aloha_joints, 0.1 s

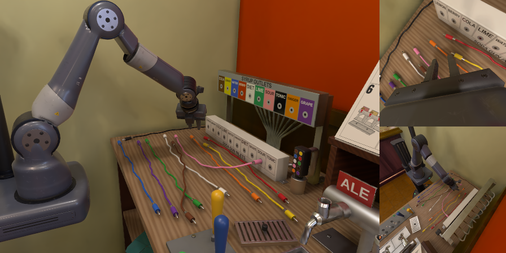R joints -5 40 84 44 38 -79, 613 146 976, 36 46 -81, 79 -61 1, 26. Torso joints 518. Base. Camera 164 -813 1335, 38 86 -32, 91 -41 0
[-0.090, 0.700, 1.469, 0.775, 0.661, -1.376, 0.24, 0.518, 0.000, 0.000, 0.000]

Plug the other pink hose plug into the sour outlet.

[-0.176, 0.738, 1.423, 0.824, 0.744, -1.512, 0.24, 0.518, 0.000, 0.000, 0.000]
